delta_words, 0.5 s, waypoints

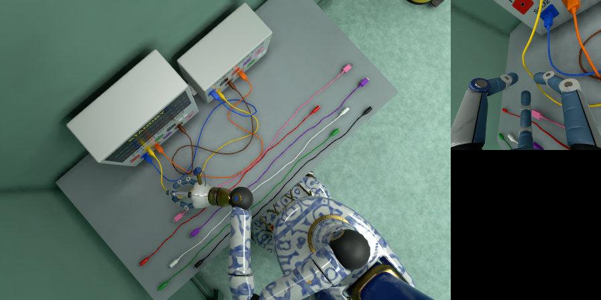R -177 1169 -58, -89 46 5, 46 89 -3, 30, tips 0 -23 147, 20 12 147, -20 12 147. Base. Camera 1274, 0 100 8, 100 0 0

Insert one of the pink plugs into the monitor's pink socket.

R right 19 down 18 near 50 tipaway 1 ccw 32 tipright 6 open 1t500500500i500500500m500500500
